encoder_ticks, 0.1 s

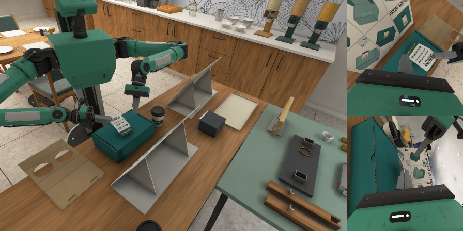R joints 67 57 -78 122 -145 10 -43, 585 -79 924, 54 83 -13, 16 5 99, 0. L joints 101 36 -90 108 -102 58 35, 635 32 965, 47 -44 -77, -68 -73 0, 0. Torso joints 483. Base. Camera 1279 -283 1529, -59 51 -63, 60 80 8
2810,2696,1161,3434,395,2158,1561,0,3192,2457,1020,3273,888,2713,2445,0,483,0,0,2048

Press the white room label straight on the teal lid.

2810,2696,1161,3434,395,2158,1561,0,3191,2457,1019,3274,888,2713,2445,0,483,0,0,2048
